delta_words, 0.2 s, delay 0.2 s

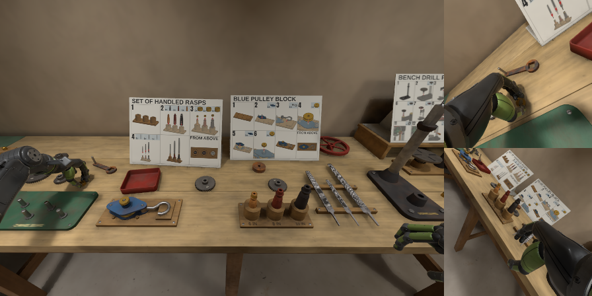R 416 401 168, -13 97 21, -50 -25 83, 48, tips 15 16 124, 24 78 125, 6 79 125, -10 41 65, -21 39 60. L -558 502 492, 0 100 0, 2 0 -100, 15, tips 15 -30 124, 24 -58 126, 6 -61 125, -10 -40 60, -21 -39 54. Base. Camera 518, 0 57 82, 100 0 0

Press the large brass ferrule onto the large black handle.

R right 0 tipaway 0 open 1t500500500r500500500l501500500 L left 1 up 21 close 15t502485496i498507498m500507497r500499497l500499498 B500500500
